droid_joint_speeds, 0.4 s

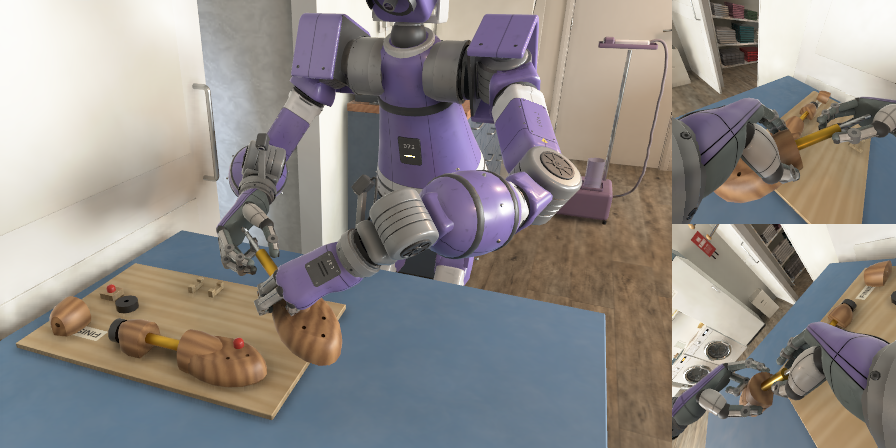R joints 46 27 -29 120 18 -62 114, 560 -46 166, 43 83 -36, 78 -54 -32, 27, tips 15 26 125, 24 68 126, 6 68 125, -10 40 65. L joints 87 28 -57 66 98 -62 7, 594 28 139, -39 -54 -74, -85 51 8, 55, tips 14 -11 124, 24 -80 125, 7 -82 125, -10 -43 55. Torso joints 441. Base. Camera 1166 415 559, -80 -43 -41, -47 88 -1

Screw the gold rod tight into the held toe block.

[-0.18, 0.32, -0.19, -0.38, -0.70, 1.90, -0.87, 0.72, 0.000, 0.000, 0.000, 0.000, 0.000, 0.000, 0.000, 0.000, 0.000, 0.000, 0.000, 0.000, 0.00, 0.00, 0.00, 0.00, 0.00, 0.00, 0.00, 0.58, 0.003, 0.000, 0.000, 0.000, 0.000, 0.000, 0.000, 0.000, 0.000, 0.000, 0.000, 0.000, 0.000, 0.000, 0.000, 0.000]
